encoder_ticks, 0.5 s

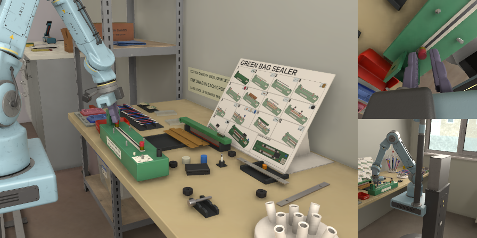R joints -51 27 -29 133 -3 18 54, 421 138 90, 21 -14 -97, -56 -83 0, 18. Torso joints 457. Base. Camera 79 -977 417, 44 85 -28, 89 -46 0
1468,2358,1719,3564,2010,2248,2666,18,457,0,0,2048

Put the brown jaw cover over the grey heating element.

1452,2300,1699,3536,1940,2341,2682,18,457,0,0,2048
